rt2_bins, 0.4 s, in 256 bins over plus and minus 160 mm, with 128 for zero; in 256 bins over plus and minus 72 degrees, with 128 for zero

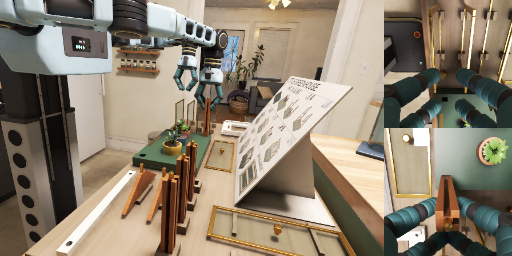R 495 132 152, -1 -2 -100, -100 -1 1, 10, tips 18 -14 129, 19 12 130, -19 5 127, -19 -5 127. L 367 278 193, 0 -18 -98, 100 0 0, 14, tips 19 15 131, 19 -15 131, -19 -15 131, -19 15 131. Base. Camera 591 -596 295, -19 93 -30, 97 22 7

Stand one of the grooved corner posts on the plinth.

0 129 126 119 130 129 128 255 128 128 128 128 128 128 128 128 128 128 128 128 128 128 128 128 128 128 222 128 128 128 128 128 128 128 128 128 128 128 128 128 128 128
